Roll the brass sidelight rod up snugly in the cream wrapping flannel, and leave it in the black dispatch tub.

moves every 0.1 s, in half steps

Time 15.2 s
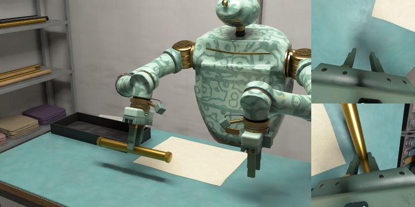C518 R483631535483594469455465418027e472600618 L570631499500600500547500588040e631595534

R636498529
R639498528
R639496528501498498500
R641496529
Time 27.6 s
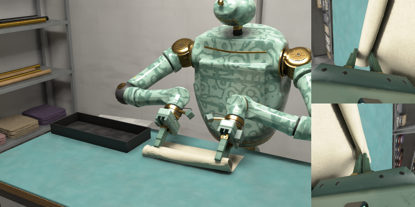C518 R501644568461564434466423445002e468618651 L551642536461565435533576556033e639620547

R492514489515500492500 L492508489514500491500
R490514485532500483500 L491508486528502481500
R488516485539500478500 L491508486535502476500
R490520485540500476500 L493508487535500476500
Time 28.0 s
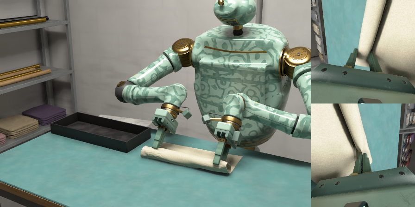C518 R499644566466576445460435435002e468614647 L550644534467577446540564566033e636617545

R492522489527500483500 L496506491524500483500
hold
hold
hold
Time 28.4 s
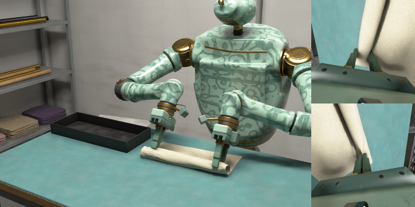C518 R499644565471583452457444429002e468612644 L549645533472584454543554572032e633615544

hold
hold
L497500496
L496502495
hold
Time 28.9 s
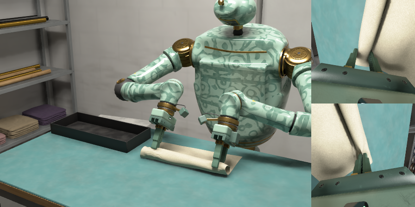C518 R499644565471583452457444429002e468612644 L549645532472584454544554572032e633615544

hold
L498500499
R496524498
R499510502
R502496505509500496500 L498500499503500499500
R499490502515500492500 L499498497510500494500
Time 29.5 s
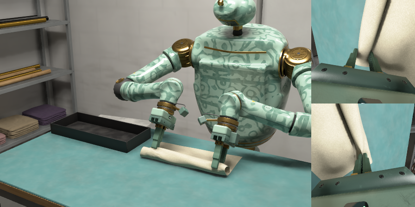C518 R499643565472585455456447428002e467611643 L549645532473585455544552573032e633615544

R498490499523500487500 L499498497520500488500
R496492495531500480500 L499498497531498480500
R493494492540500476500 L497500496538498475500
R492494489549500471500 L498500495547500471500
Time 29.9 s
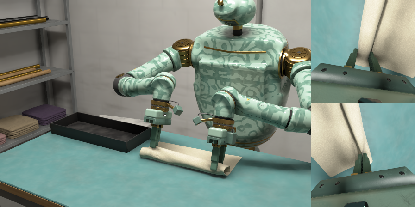C518 R498642564483595473451468419002e468605638 L548645531484595473549532581033e627610542

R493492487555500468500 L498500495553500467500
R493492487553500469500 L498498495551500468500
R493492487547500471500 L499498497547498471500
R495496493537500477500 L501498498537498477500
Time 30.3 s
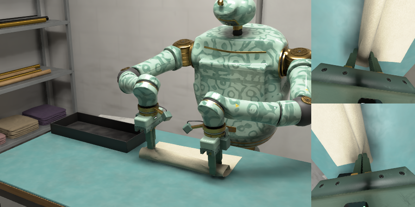C518 R496640561507599513449515415002e474595625 L548645530508599513551485584033e614601541

R497496494527500483528 L501498498527498483500
R497498496515500490500 L500498500515500490500
R497500496506500497540
R496502498502500501524
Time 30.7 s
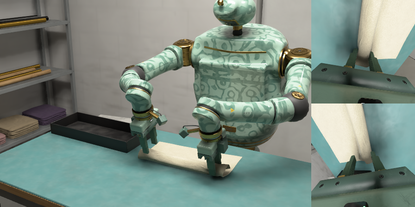C518 R496640560514596523450526417054e479592619 L548645530514597522550474582032e608598542

R497502496
R497500496
hold
hold
hold
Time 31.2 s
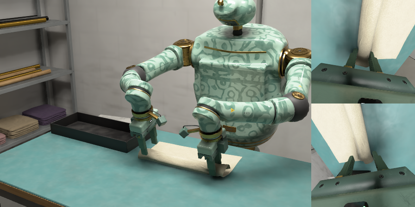C518 R495641559513597522450526417054e480592619 L548645530513597522550474582032e608598542

hold
hold
L503500504
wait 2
L502498501
hold
R502500501
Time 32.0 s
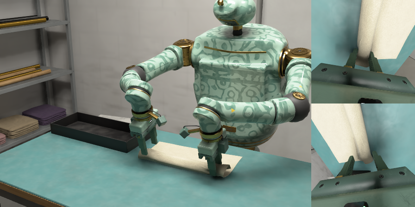C518 R495641559513597522450526417054e480592619 L548645530513597522550474583032e609598542

R501510503
R500520504498500499497
R501528507
R503530508
